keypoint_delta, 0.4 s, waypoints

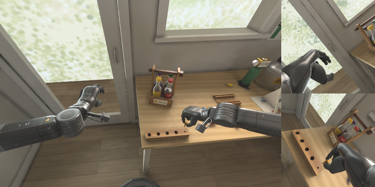R 237 554 320, 0 100 0, -53 0 85, 2, tips 15 35 125, 16 59 126, 6 44 71, -10 40 63, -21 39 57. L -198 434 395, 3 81 59, -4 59 -81, 36, tips 15 -21 124, 24 -72 126, 6 -72 125, -10 -40 66, -21 -39 59. Base. Head -5 46. Camera 655, 0 72 69, 100 0 0

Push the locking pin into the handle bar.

R440392590496500501508500497t500503499i500497499m500500500r500500500l500500500 L500501501499497504499502497t500501500r500500500l500500500 B500500500
